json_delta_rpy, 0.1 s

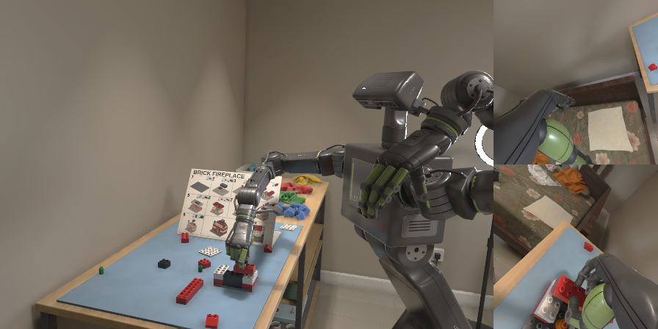R 412 -139 881, 0 -1 -100, 46 89 -1, 8, tips 17 31 107, 18 62 108, 6 44 65, -10 42 58, -21 41 52. L 277 403 1228, 0 0 -100, -100 0 0, 96, tips 15 12 123, 21 -106 124, 4 -106 125, -13 -107 122, -28 -104 102. Base. Camera 677 973 1410, -23 -96 -18, -97 23 3

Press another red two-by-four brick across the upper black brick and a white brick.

{"right": {"position": {"x": 0.1, "y": -0.1, "z": -0.7}, "grip": 0.04}}
